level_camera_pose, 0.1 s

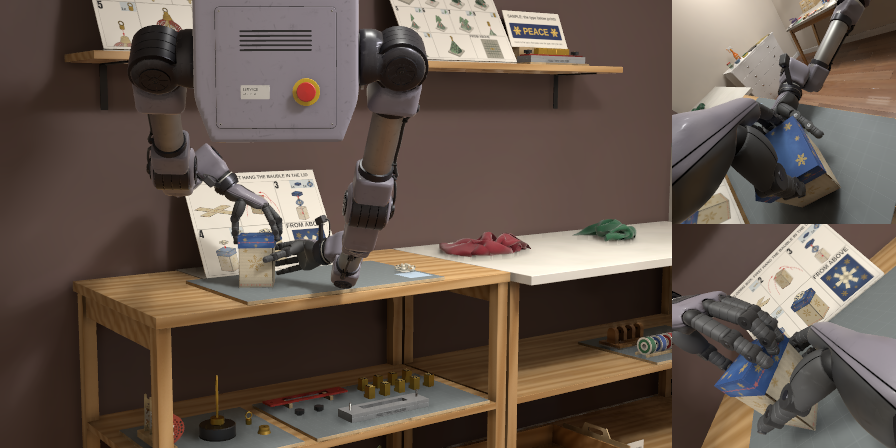R -169 362 2376, -97 23 -6, -5 2 100, 96, tips 15 -10 124, 26 105 124, 5 107 125, -16 109 120, -39 97 106. L -200 315 2371, 7 100 -5, -100 7 -2, 84, tips 14 -1 124, 26 -101 125, 5 -100 125, -16 -101 123, -38 -93 107. Base. Camera 443, 0 12 99, 100 0 0
R458590844403523494495502600096t500500500i500500500m500500500r500500500l500500500 L450579843507600495400507498084t500500500i500500500m500500500r500500500l500500500 B500500500

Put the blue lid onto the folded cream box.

Rt500487494i501510495m500511494r499509494l497513492 L450580843508600495400508498069t500476499i505508502m497512500r498504501l499499500
